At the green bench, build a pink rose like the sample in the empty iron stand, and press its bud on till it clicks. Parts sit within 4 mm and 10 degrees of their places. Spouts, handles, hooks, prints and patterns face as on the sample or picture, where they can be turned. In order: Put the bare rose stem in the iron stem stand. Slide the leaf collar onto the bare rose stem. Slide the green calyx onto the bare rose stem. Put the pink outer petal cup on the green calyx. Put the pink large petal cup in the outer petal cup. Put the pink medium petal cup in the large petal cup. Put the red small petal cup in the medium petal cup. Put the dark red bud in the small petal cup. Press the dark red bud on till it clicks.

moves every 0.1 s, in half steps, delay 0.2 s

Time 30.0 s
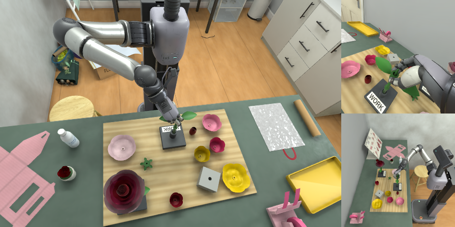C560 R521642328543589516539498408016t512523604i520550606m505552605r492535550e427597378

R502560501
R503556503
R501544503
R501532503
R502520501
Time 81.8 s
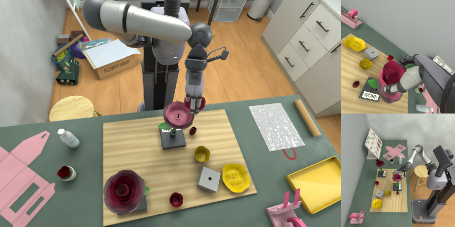C560 R527616330511599499487500401064t513502604i520579605m505578605r492535550e453576376

R477508494
hold
hold
R501500503
hold
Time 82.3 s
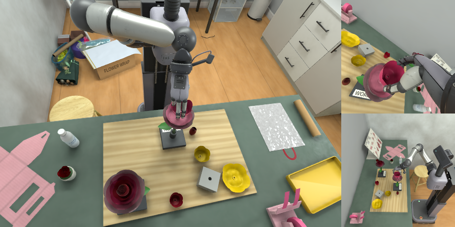C560 R521618328510599499487500401064t513502604i520579605m505578605r492535550e447578376

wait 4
R504498501
hold
R504500501
R504500501
hold
hold
R503504503498500506500
R502508505496500511500
R502518505496500511500
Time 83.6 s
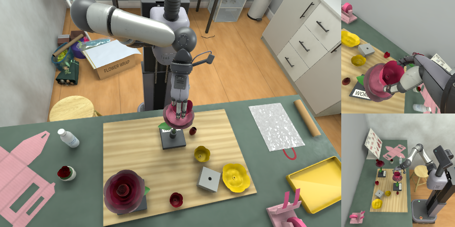C560 R521618328510600499487500401064t513502604i520579605m505578605r492535550e447578376

R502524505
R501526503
R500522500
R500514500
hold
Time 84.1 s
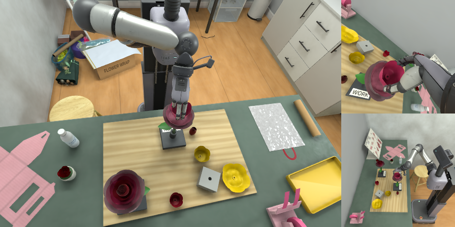C560 R521623329505600497487498401064t513502604i520579605m505578605r492535550e449578376

R504502501
Rt499506501i499495501
hold
hold
hold
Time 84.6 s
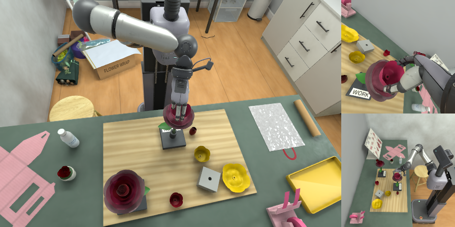C560 R521624329505600497487498401065t512501605i519578605m505578605r492535550e449578375

R501498503
hold
hold
hold
R501498503t501507500
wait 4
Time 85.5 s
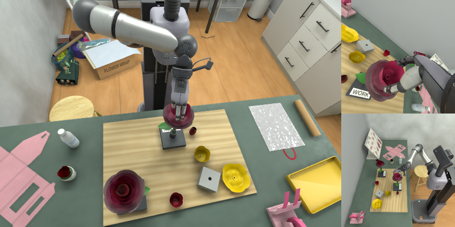C560 R521624329505600497487498401064t512501604i519578605m505578605r492535550e449578376

R502508501
R502516501501502498500
R502522501
R502520501501502498500
R501514503
hold
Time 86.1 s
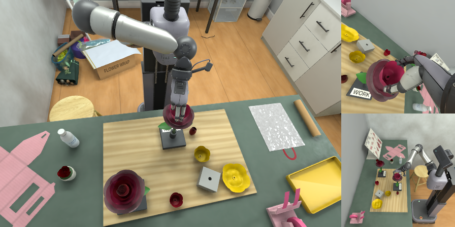C560 R521627329506600497487498401064t512501604i519578605m505578605r492535550e448579375

R502502501
R502500501
hold
hold
hold
Rt501505500i500497500m500498500
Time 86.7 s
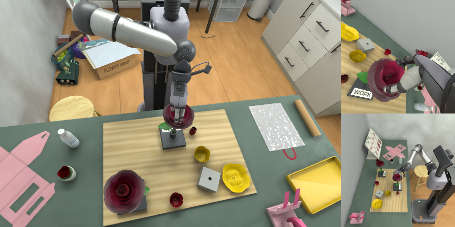C560 R521628329506600498486498401064t512501604i519578605m505578605r492535550e448579375

Rt500502500i500499500m500499500
Rt500499500i500501500m500501500
Rt500498500i500502500m500502500
Rt500497500i500503500m500504500
Rt500496500i500504500m500505500
Rt500496500r500499502
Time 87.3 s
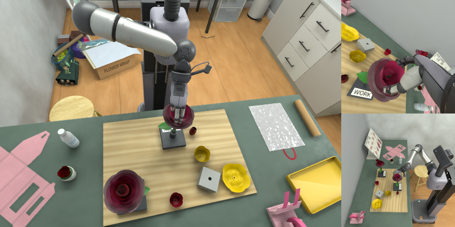C560 R521628329506600498486498401069t512498604i520581605m505580605r492535550e448579375

Rr500499504
Rr500499504
Rr500500503
Rt500497500i500503500m500503500r500500502
R501492503t500496499i500505499m500505500
